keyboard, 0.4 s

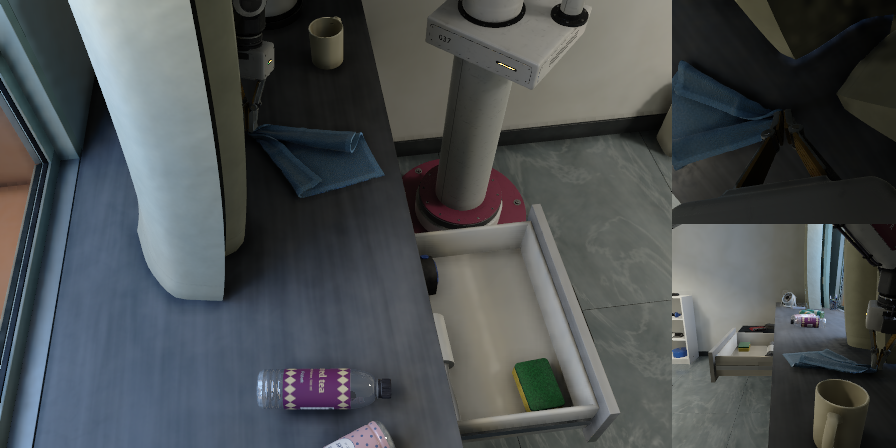R -219 995 1018, -8 96 -26, -95 0 31, 3. Camera 1179, -3 80 60, 100 3 0

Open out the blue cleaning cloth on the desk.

> f1 x3
